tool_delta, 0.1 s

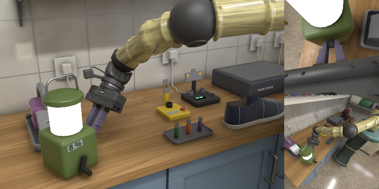R -149 382 734, -43 76 -49, -75 1 66, 17. Camera 460, 0 36 93, 100 1 0

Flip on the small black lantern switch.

R499500501500500500513
